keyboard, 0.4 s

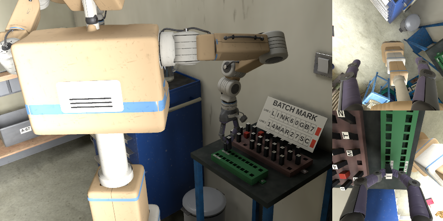R 200 771 1275, 0 100 0, -82 0 -57, 7, tips 0 -10 145, 0 13 146. L -307 471 1490, 0 100 0, 100 0 -9, 126, tips 0 75 146, 0 -74 147. Base. Camera 859, -3 44 90, 100 8 0

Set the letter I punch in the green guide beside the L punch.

R> f13 x7
